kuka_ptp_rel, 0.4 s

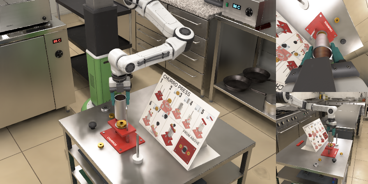R joints -10 72 96 100 -71 -88 -63, 647 -300 1040, 0 0 -100, -48 -88 0, 58. Torso joints 606. Base. Camera 1837 -976 1949, -71 46 -53, 55 83 -1

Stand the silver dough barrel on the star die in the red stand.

PTP_REL {A1 -0.01, A2 -0.67, A3 0.99, A4 -0.78, A5 0.81, A6 1.04, A7 0.39}
GRIP(47.7)
SET_torso({t1 0.8})
